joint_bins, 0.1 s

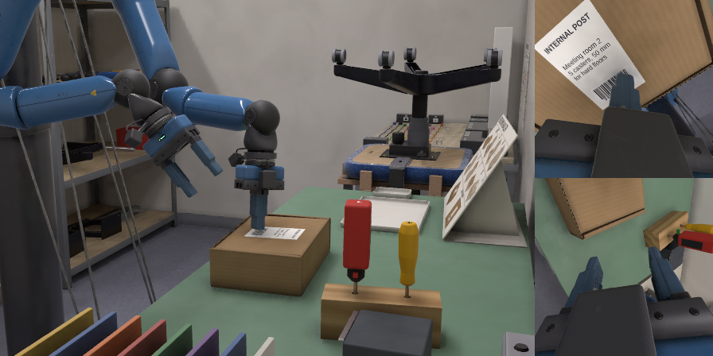R joints -1 -36 136 -9 -61 -75, 356 -243 219, 63 -13 -76, 75 -16 65, 60. L joints -39 23 66 9 -84 -19, 451 -132 100, -3 -17 -98, -84 -53 12, 0. Torso joints 802. Base. Camera 577 -1421 486, -8 97 -22, 100 8 0

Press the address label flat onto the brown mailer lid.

128 128 128 128 128 128 163 128 128 127 128 130 128 0 128 128 128 128
